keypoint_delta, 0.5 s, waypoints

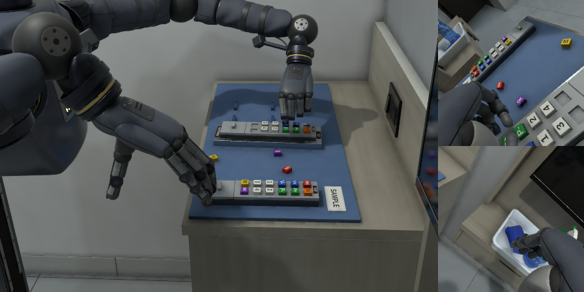R -87 382 612, 0 100 0, 100 0 0, 96, tips 15 -12 123, 21 106 124, 4 106 125, -13 107 122, -28 104 102. L 145 583 1218, -1 100 -4, 24 4 97, 1, tips 18 -35 106, 18 -59 107, 6 -43 72, -10 -40 63, -21 -39 57. Base. Camera 643, -1 47 89, 100 3 0

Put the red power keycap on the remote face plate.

R500501499 L488515366515499503478499503t500507500i500494500m500500502r500500502l500500502 B500500500
